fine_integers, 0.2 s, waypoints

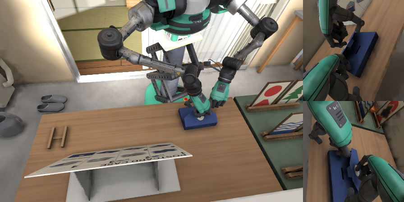R 477 -227 60, -16 -11 -98, 84 50 -20, 29, tips 16 16 107, 16 78 107, 6 44 75, -10 40 66, -22 39 60. L 465 -110 25, -2 1 -100, -59 81 2, 30, tips 16 -16 107, 16 -80 108, 7 -43 75, -10 -40 66, -22 -39 60. Base. Camera 756 -620 695, -53 30 -79, 48 88 2
47741,-22716,6004,-15012,-26451,2750,2936,1632,1617,10697,1596,7755,10741,626,4351,7454,-986,4027,6620,-2152,3914,5988,46476,-10951,2520,9729,-29696,-271,3033,1580,-1623,10678,1551,-7991,10846,653,-4321,7451,-1038,-3993,6594,-2160,-3891,5991,0,0,0

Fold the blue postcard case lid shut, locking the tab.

47475,-22949,4658,-14861,-26545,2561,2903,1570,1604,10670,1591,7685,10748,627,4408,7397,-987,4028,6649,-2131,3915,5999,46294,-10887,2003,9676,-29655,-508,3076,1572,-1594,10646,1456,-8061,10937,655,-4316,7448,-963,-4048,6637,-2084,-3887,5961,-8,-4,-3
